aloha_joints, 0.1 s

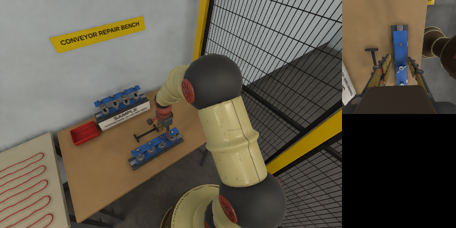R joints -6 7 37 100 1 36 80, 518 55 150, 0 1 -100, -96 -27 0, 50. Torso joints 272. Base. Camera 47 166 938, 59 -19 -78, -30 -95 0
[-0.108, 0.122, 0.641, 1.749, 0.020, 0.629, 1.391, 0.38, 0.272, 0.000, 0.000, 0.000]

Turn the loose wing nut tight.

[-0.177, 0.131, 0.638, 1.738, 0.007, 0.636, 1.468, 0.38, 0.272, 0.000, 0.000, 0.000]
